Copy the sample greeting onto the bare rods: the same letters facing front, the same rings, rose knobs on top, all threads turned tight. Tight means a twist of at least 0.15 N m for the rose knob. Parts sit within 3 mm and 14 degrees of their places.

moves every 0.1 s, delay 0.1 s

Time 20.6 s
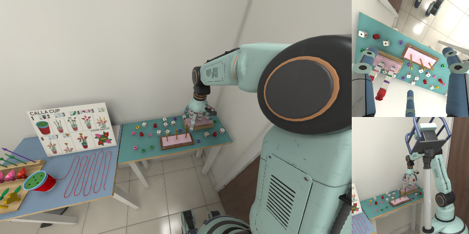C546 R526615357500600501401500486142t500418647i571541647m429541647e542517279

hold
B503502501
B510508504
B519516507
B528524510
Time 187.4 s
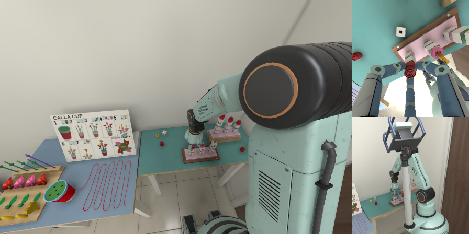C546 R522650337500600501561501421025t500480646i517511645m482510645e538520284

R500500500500459500500t500497500i503501500m498502500
R501500500500451500500t500498500
R501500499500448500500
R500500499499446500500t500498500m499501500
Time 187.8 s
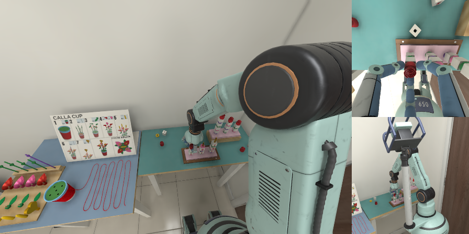C546 R522650337500600501593500462029t500477646i520512645m481511645e538520284

R500500500499447500500i501501501m498501501
R501500501500446500500t500498501i502501501m498501501
R501500500500446500500m498501501
R501500500500446500500t500499501
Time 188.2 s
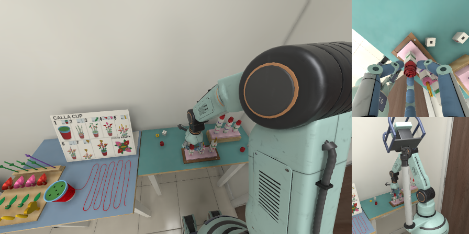C546 R522650336500600501586499551033t500475646i521513646m479512646e538520284

R501500500500446500500t500499500
R501500501500447500500
R500500501500446500500
R500500501500446500500
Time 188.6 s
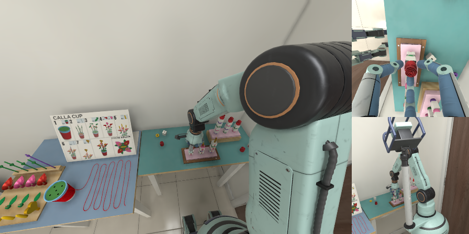C546 R523650337500600501533499594035t500474647i522513646m478513646e538520284

R500500500500445499500
R500500500500447499500
R500500501499447500500
R500500501499446500500
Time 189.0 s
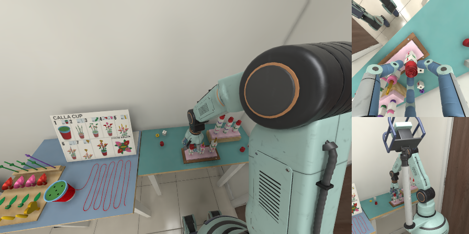C546 R523650337500600501445499584035t500474647i522513646m478513646e538520284

R500500501500446500500
R499500500500447500500
R499500500500446500500
R499500500500449500500
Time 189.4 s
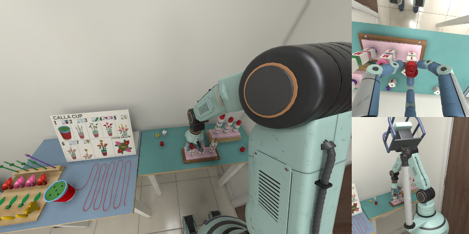C546 R523650337500600501402500519035t500474647i522513646m478513646e538520284

R500500501500454499500t500501500m501500500
R500500500500465499500t500505498i495497498m506496498
R500500500500477500500t500505500i497498500m504498500
R500500500500489500500m503498500
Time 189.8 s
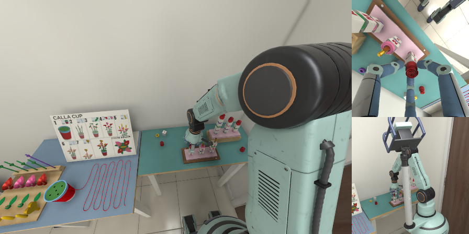C546 R522650337500600501409501459030t500477646i520512646m481511646e538520284

R500500500500497500500t500503501i502501501m502499501
Ri500499500
Rt500510495i486492493m513492493
Rt500520489i473484484m525485483
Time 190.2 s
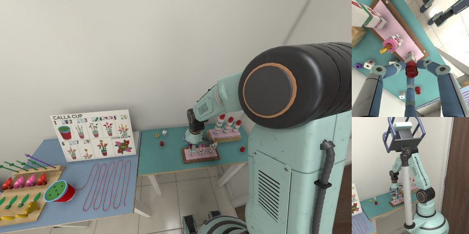C546 R522650337500600501412500453026t500480647i520512646m483510647e538520284

Rt500521488i472484482m527484481
Rm526485482
hold
Ri474483482
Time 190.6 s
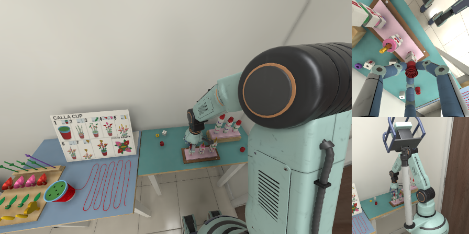C546 R522650337500600501412500453021t500483645i518511645m485508645e538520285

Ri473483482m526486482
R500499500500501500500t500521488i472482481m527485481
R501499500500508500500i472482480m528485480
R501500500500517500500t500522487i471481479m528485479
R501501500500530500500i470481478
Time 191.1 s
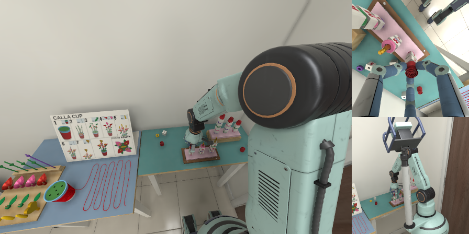C546 R522650337500600501408500461021t500483645i518511645m485508645e538520285

R501502500500542500500t500525484i467479474m531482475
R501502499500550500500t500527482i465478471m533481472
R501502499500553500500
R501502499500553500500
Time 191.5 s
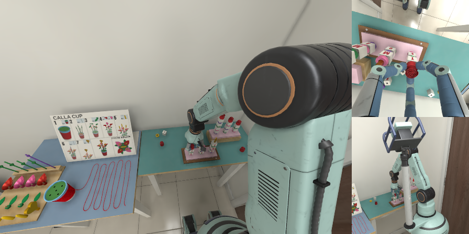C546 R523650337500600501401500515021t500483645i518511645m486508645e538521285

R501502499500554500500i465477471
R500501499500555500500
R500501499500555500500
R500502499500555500500
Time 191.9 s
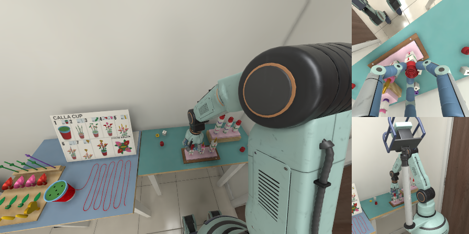C546 R523650337500600501442499582020t500483645i518511645m486508644e538520285

R500501499500554500500
R499501500500555500500m532482474
R499501500500555500500
R499501500500555500500
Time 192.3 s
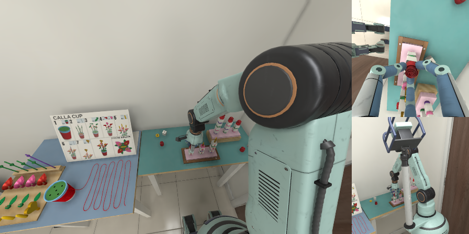C546 R523651337500600501521499598020t500483645i518510645m487508644e538520285

R499501500500555500500
R499501500500554500500
R499501501500555500500i463479470m529481476
R499501501500552500500
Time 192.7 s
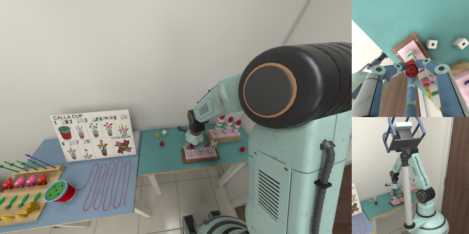C546 R523651336500600501590500543020t500482645i522507645m490510643e538520285

R499501501500548500500i459484469m524479478
R499500500500536500500i456489469m521478480
R500500500500523500500i453493470m516475482
R501500500500513500500t501526484i452495469m513473482
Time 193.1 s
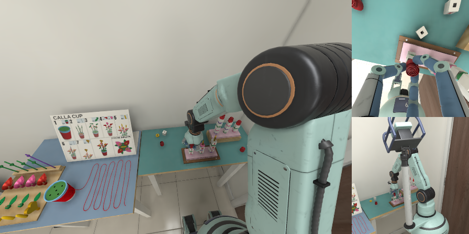C546 R522651336500600501598500483021t500484644i527499644m498513641e538521285

Rt501526484i451496469m512472482
R501500501t501526483i451497468m512471482
Rt502526483i450497468m512470482
Rt502526484i450497468
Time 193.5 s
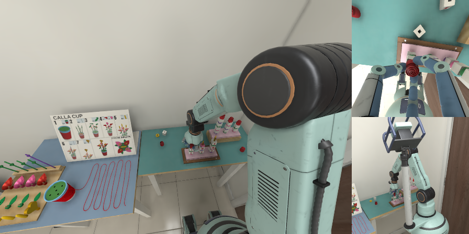C546 R522651337500600501597500476020t500483644i525501645m495511642e538521285

Rt502524485i452498470m513472482
Rt502521488i457498475m514481486
Rt502515492i469493482m513490491
Rt500502499i497490498m504504500
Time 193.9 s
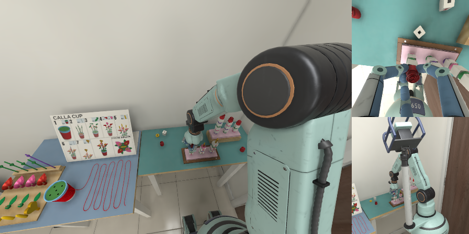C546 R522651337500600501597500476009t500494639i502515639m490486637e538521285

R501500499t500487507i521492507m497517508
Ri520494507
Ri512498504
hold
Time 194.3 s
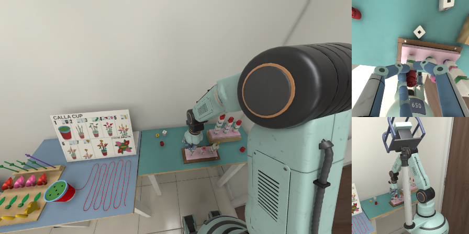C546 R522650337500600501597500475015t500490641i516506644m487486638e538520285

Rm500516505
Rm500519506
Rm500521507
Rm500523507
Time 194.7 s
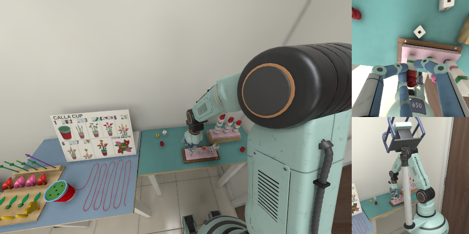C546 R522650337500600501597500475019t500486643i520505645m487487639e538520285

Rt500497501i502500501m498525508
Rm497527508
Rm497529507
Rm497530507
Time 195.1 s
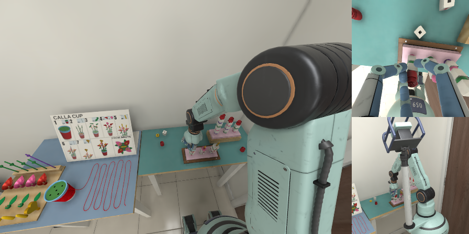C546 R522650337500600501597500474021t500484644i521505646m486490640e538520285

Rm498531507
Rm499532507
Rt500498500i502501500m498534506
Rm498536506
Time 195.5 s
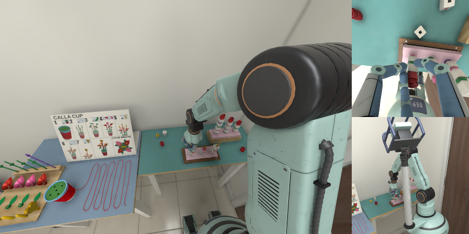C546 R521650337500600500597500474023t500483644i521505646m483492641e538520285

Rm499537506
Rm500538505
Rt500498500i502501500m500540505
Rm501541504
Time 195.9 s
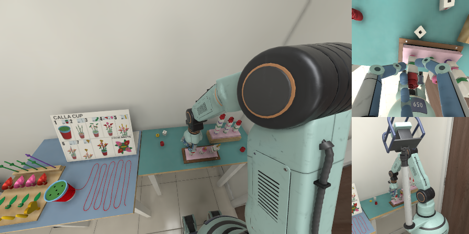C546 R521650337500600500596500473027t500481644i523506646m479494642e538520285

Rm502542504
Rm504543503
Rm506544503
hold
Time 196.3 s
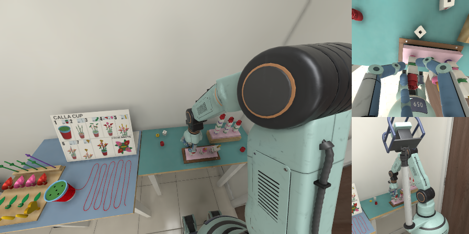C546 R521650337500600500596500473032t500479644i525507646m476496643e538520285

hold
R506504499m508543503
R504504498
R503504498m509542502
R502504498
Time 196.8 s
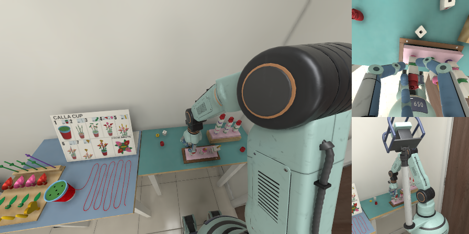C546 R520649337500600500596500473031t500479644i525507646m476498644e538520284

R502504499m509539502
R502504499m508537501
R502503499m508534501
R502503499m509533500
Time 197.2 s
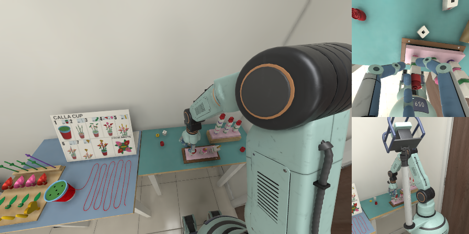C546 R519649336500600500596500473029t500479644i525507646m479505645e538520284

R502503499
R502503499m508529499
R502503499m507526499
R502503499m508525499
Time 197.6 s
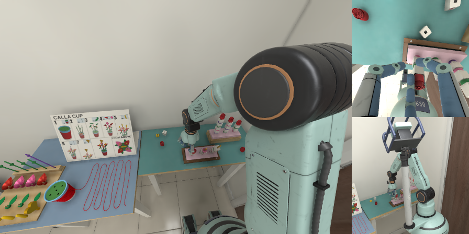C546 R517649336500600500596500474029t500479644i525507646m483512645e537520284

R502502499m506521499
R501502499m506519499
R501502500m504516500
R501502500m504513500
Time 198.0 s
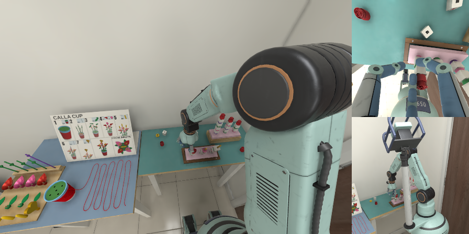C546 R516649336500600500597500474029t500479644i525507646m486516645e536520284

R501502500m503511500
Rm502509500
Rm501507500
Rm501506500
Rm500504500
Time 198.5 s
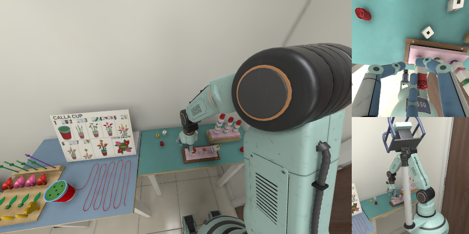C546 R515650336500600501597500475029t500479644i525507646m488516645e536520284

R501501499m500503500
R499500499m499502500
R498500499m499501500
R497500499m498499500
R497500500m497498500
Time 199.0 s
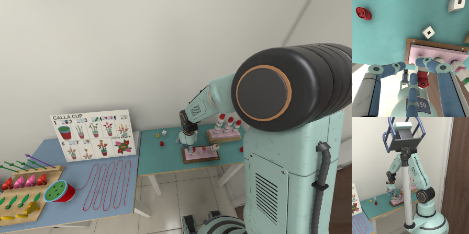C546 R514650335500600501597500475029t500479644i525507646m488516644e535521284

R497500500t500497501i499503500m492497501
R497500500t500495502i499505501m491497502
R497500499t500495502m493499502
R497500499i500504500m496500501
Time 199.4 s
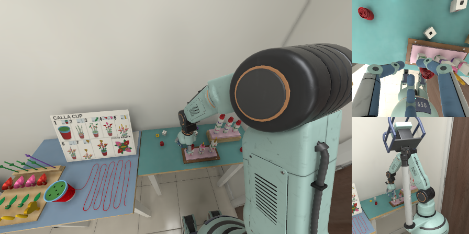C546 R513650335500600501597500476033t500476645i524510646m480512646e535521284

R497501499t500498501i500502500
R498501500m499501500
R499500500m499501500
Rt500499500
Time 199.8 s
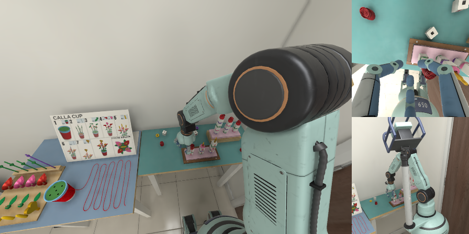C546 R512650335500600501597500476038t500473647i524513647m477513646e534521284

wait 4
R500501500
hold
hold
hold
R501493500500497500500
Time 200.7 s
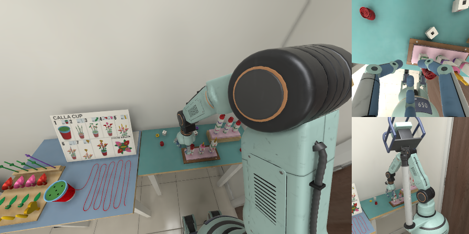C546 R512650335500600501597500476038t500473647i524513647m476513646e534521284

R504485501500492500500t500501500i499500500m501500500
R509482502500480500500
R514483502500468500500
R518487503500460500500
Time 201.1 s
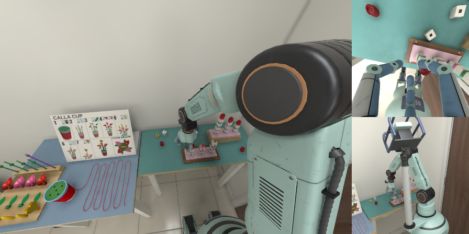C546 R514645335500600501600500491037t500473646i523513647m477513646e536519281

R519492503500458500500
R515498502500466500500
R510503502500477500500
R505511501500487500500
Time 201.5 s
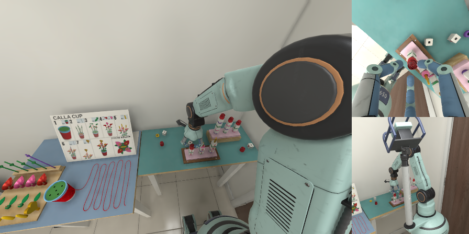C546 R520641336499600501591500541037t500474646i523513646m477513646e540517278

R501519500
R500521500t500506498i492496497m507495497
R500517500t500504500i496498500m504498500
R500510500t500504501i497498501m503498501
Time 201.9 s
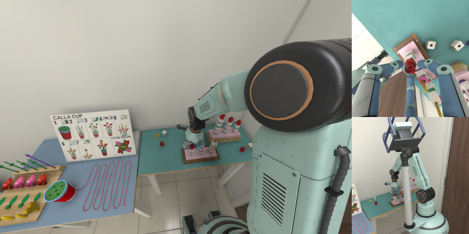C546 R522647336499600501583500556036t500474646i523513646m477513646e539519283

Rt500502501i498499501m501499501
Rt500504500i497498500m503498500
Rt500505498i494496497m506496497
Rt500513494i484491491m516491492
Rt500519490i477487485m522487486
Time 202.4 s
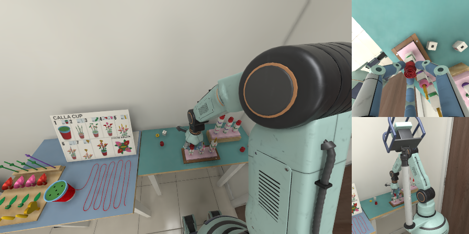C546 R522650337499600501583500555024t500480646i517510646m483509646e538520284

Rt500518491i478487486m521488487
Ri479487487
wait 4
R500498500i480486488m520489488
hold
hold
hold
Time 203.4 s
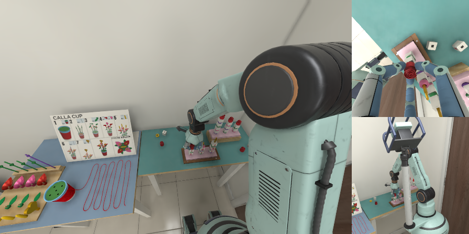C546 R522650337499600501583500555022t500481646i516510646m484509645e538520284

R499500500500505500500
R499500500499510500500
R500500500499511500500t500518491i479485486m522488487
R500500500500511500500t500517491i479487487m520489488
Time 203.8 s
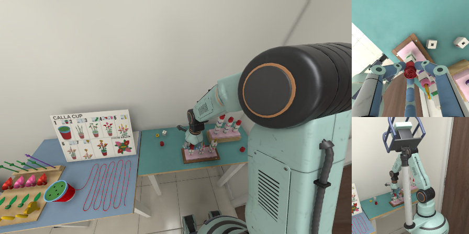C546 R522650337500600500587500549022t500481646i516509646m484509645e538520285

Rm519489488
R500499499500502500500m517488489
hold
R500499500
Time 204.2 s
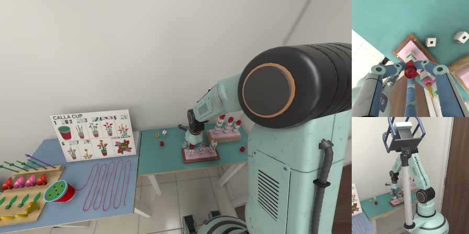C546 R522651336500600500592500540021t500481646i518508646m486510645e538521285

Rt500520489i472487482m521484485
R500499500501504500500t500522487i470486479m524483482
R500500500501507500500t500523487i468485478m525482481
R500500500500508500500i468485477
R500499500500508500500m524482481
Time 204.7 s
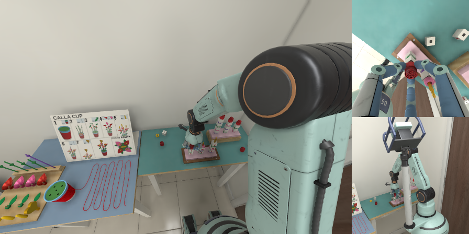C546 R522651337500600501594500534020t500482645i518507646m487510645e538520285

R500499500
Ri467487478m522481482
hold
hold
R500499500500494500500t501523487i466488477m521480482
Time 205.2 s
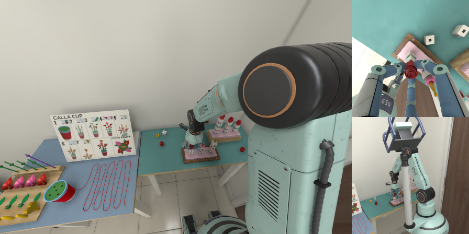C546 R522651336499600501596500529020t500482645i519507646m488510644e538520285

R500499500500487500500t501522488i467489478m520480483
R500498500500487499500t501521489i469489480m519481484
R500498500500490499500t501515492i477490486m516487489
R500499500500494500500t500505498i492496497m507496497
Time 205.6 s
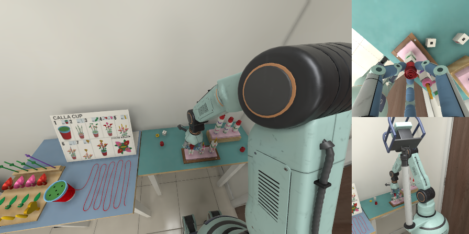C546 R522650336500600501590500544020t500482645i516509646m485508645e538520284

R500499500500497500500t500499500i503499501m501502500
R500498500500498500500t500497500i504500500m500503500
R500498500500498500500t500501499i501499499m502501499
R500496500500498500500t500499499i502500499m500501499
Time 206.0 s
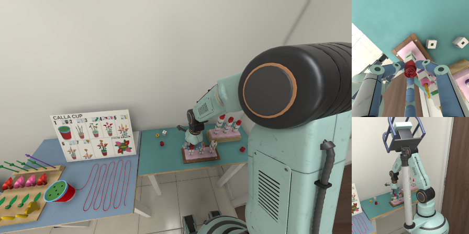C546 R522650337500600501587500549026t500478646i519510647m483510646e538520284

R500492500t500496500i504502500m496503500
R500479500t500494501i505504501m493504501
R502467500t500494501i505504501m492504501
R511459501500501500500
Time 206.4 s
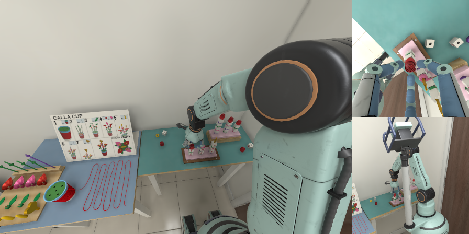C546 R522643336500600501586500550036t500474646i523512646m479513646e539518281

R522459503500502500500m497501501
R537466506500504500500i500501500
R550477507500506500500i500501500
R558488509499507500500
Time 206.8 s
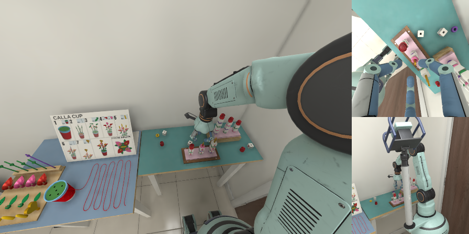C546 R531629338500600501588500548042t500471646i525514647m475515646e545513271

R562497510499508499500
R562505510500508499500
R561510509500507499500
R561515509500507499500
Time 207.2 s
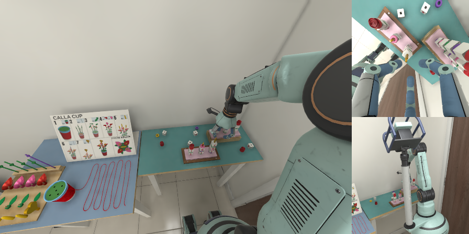C546 R561627342499600501593500536042t500471646i525514647m475515647e551513272

R561518509500507499500
R561521509500507499500
R560524509500507499500
R558527509500507499500
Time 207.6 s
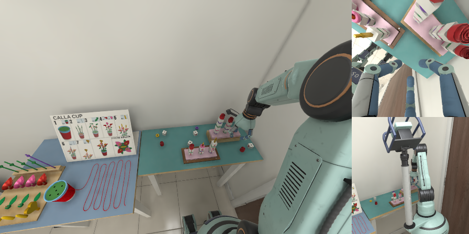C546 R587634346499600500596501526042t500471646i525514647m475515647e560518281

R556530509500507499500
R554533508500507498500
R552537508501506498500
R546541507501505499500
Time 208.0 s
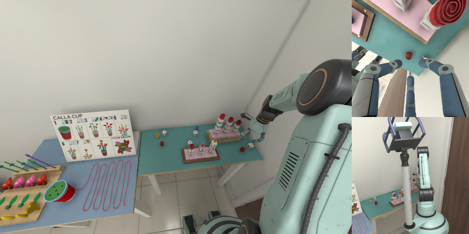C546 R611647349500600500599500516042t500471646i525515647m475515647e573528292

R537541505500505499500
R522534503
R510525502
R503514501
